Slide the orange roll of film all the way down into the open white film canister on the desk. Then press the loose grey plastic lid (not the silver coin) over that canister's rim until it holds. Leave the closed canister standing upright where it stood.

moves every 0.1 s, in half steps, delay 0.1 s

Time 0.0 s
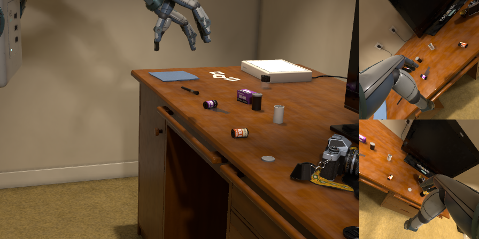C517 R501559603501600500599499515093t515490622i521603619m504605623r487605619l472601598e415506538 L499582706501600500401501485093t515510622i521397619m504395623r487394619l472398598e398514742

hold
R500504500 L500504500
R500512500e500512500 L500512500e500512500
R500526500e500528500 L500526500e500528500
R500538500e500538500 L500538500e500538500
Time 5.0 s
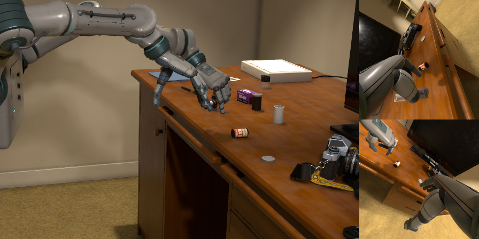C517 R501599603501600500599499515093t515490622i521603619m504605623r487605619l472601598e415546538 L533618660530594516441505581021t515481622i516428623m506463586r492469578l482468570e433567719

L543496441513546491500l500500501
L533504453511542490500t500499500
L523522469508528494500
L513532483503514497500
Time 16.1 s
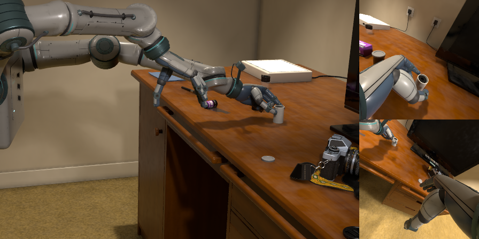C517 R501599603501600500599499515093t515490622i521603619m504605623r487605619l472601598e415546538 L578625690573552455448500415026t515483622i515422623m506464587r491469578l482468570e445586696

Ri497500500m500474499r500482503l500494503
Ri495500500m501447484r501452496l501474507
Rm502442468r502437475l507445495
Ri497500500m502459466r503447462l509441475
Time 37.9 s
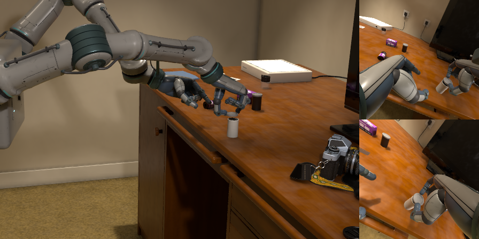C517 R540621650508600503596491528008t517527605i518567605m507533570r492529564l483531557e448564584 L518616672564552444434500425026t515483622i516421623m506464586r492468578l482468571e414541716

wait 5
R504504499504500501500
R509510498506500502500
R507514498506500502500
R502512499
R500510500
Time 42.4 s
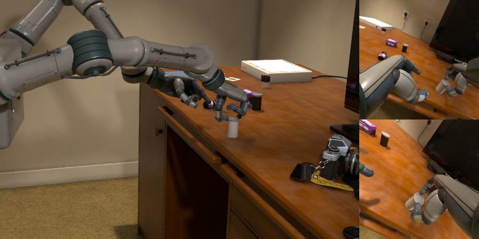C517 R541625650508599507596490528008t517527604i518568604m507533570r492529564l483531557e450567583 L518616672564552444434501425026t515483622i516421623m506464586r492468578l482468571e414541716

R500500500
R502498501
hold
hold
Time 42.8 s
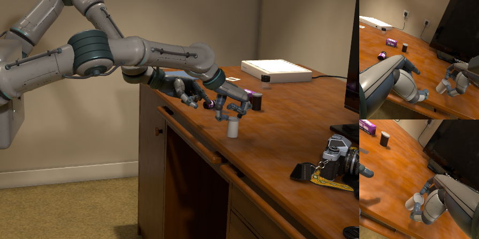C517 R541624650507600506596491528008t518527604i518568605m507533570r492529564l483531557e450567583 L518616672564552444434500425026t515483622i516421623m506464586r492468578l482468571e414541716

hold
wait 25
Rt499505498
Rt500502499i501497499r500500499l501500500
Rt500499500i500501500r500500501l500500501
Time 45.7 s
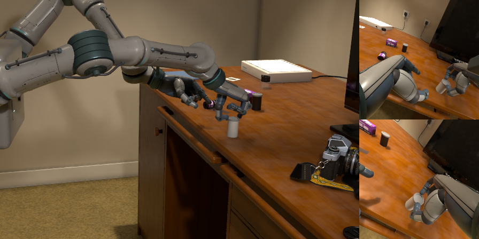C517 R541624650507600506596491528008t518527604i518568605m507533570r492529564l483531557e450567583 L518616672564552444434500425026t515483622i516421623m506464586r492468578l482468571e414541716

Rt500497500i500503500r499500500l500500501
Rt499495501i499505500r500500499l500500501
Rt499492502i499509500m500501507r500500503l500500504
Rt499494502i499507500m500501511r500501506l500499506
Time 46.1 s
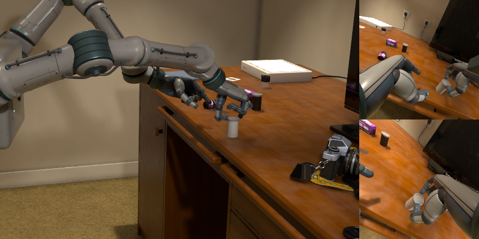C517 R541624650507600506596491528014t517523605i517571605m507533570r492529565l483531557e450567583 L518616672564552444434500425026t515483622i516421623m506464586r492468578l482468571e414541716

Rm500502511l500501509
Rt500499500m499503510l500501505
R500484500r500501503l500501503
R498462499m500502504r500501503l500501502
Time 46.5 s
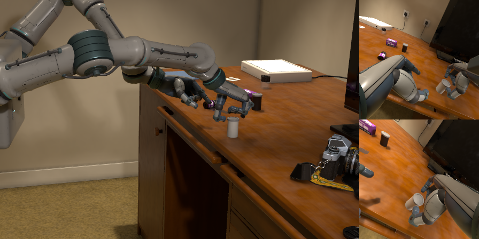C517 R541623650507600506596491528023t517518606i517577605m506536584r492530572l482531565e449566583 L518616672564552444434500425026t515483622i516421623m506464586r492468578l482468571e414541716

R493440488m500501502l500501502
R486430474498502499500r499501503l500501502
R478438453500510500500m500500501r499501503l500501502 L511504489
R466454435500516500500l500501502e464442449 L527512476
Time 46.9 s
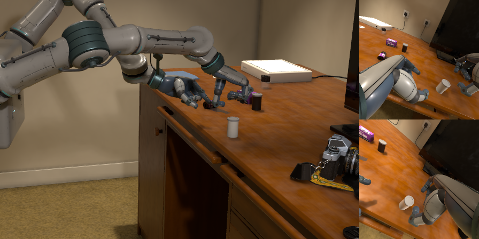C517 R538610644508599506596491525023t517518606i517577605m506536586r491531576l482532567e446559577 L519617671564552443434500425026t515483622i516421623m506464586r492468578l482468571e415541716

R463466424499518502500r500500502l500501502e459446443 L544520460
R462466419499520502500l500500503 L557524449
R463468424499518502500 L558524447
R462468426498516501500 L552522454
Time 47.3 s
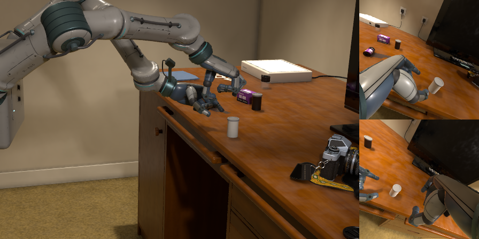C517 R531603630509599505599491513023t517518606i517577605m506536587r491531578l482533570e439550568 L529621663564552443433500425026t515483622i516421623m506464586r492468578l482468571e423545709

R471476440498512501500 L541516463
R478482459499510502500 L530510473
R489492478 L525508478
L524508482
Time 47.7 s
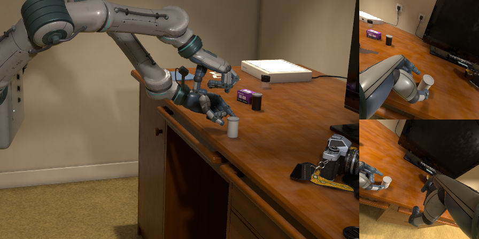C517 R525598618509600505600491504023t517518606i517577605m506536587r491531578l481532570e431545558 L538624655564552443433500425026t515483622i516421623m506464586r492468578l482468571e432551699

L516506488
L505502495
hold
hold
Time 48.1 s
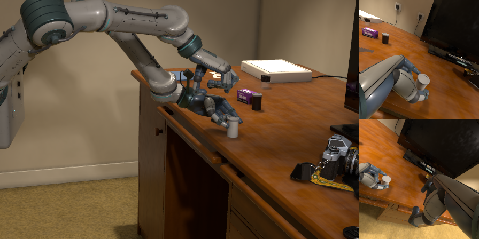C517 R525598618508600504600492504023t517518606i517577605m506536587r491531578l481532570e431545558 L540625653564552443433500425026t515483622i516421623m506464586r492468578l482468571e433552697

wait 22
Lt500498500i499497500
Lt500496500i499499500
hold
hold
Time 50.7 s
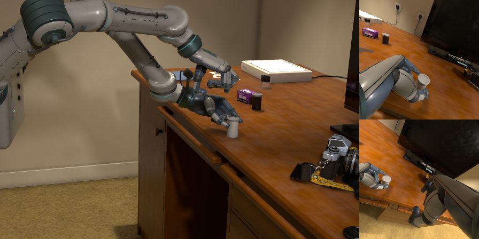C517 R525598618508600504600492504023t517518606i517577605m506536587r491531578l481532570e431545558 L540625653564552443433500425023t515480622i515420623m506464587r492468578l482468571e433552697

Lt500497500
Lt500497500
Lt500497500i500495500
Lt500496500
Lt500496500
Lt500496500
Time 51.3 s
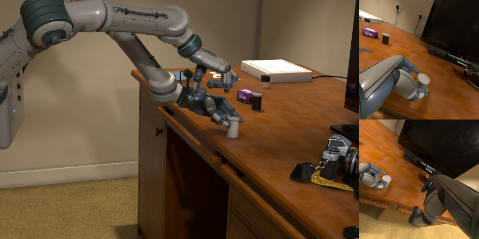C517 R525598618508600504600492504023t517518606i517577605m506536587r491531578l481532570e431545558 L540625653564552443433500425021t515476622i515417623m506464587r492468578l482468571e433552697

Lt500496500
Lt500496500
Lt500496500
Lt500496500
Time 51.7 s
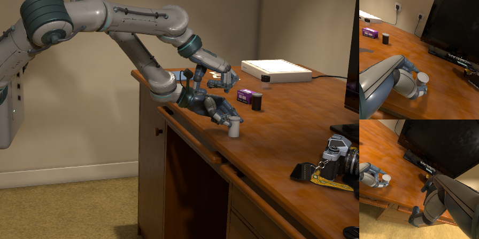C517 R525598618508600504600492504023t517518606i517577605m506536587r491531578l481532570e431545558 L540625653564552443433500425016t515471622i515416623m506464587r492468578l482468571e433552697

Lt500496500
Lt500496500
Lt500496500
Lt500496500
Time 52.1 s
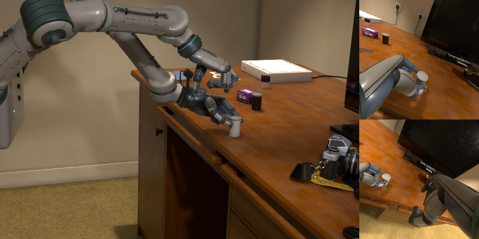C517 R525598618508600504600492504023t517518606i517577605m506536587r491531578l481532570e431545558 L540625653564552443433500425012t515466622i515416623m506464587r492468578l482468571e433552697

hold
Lt499497500
hold
Lt500497500
Lt500496500
hold
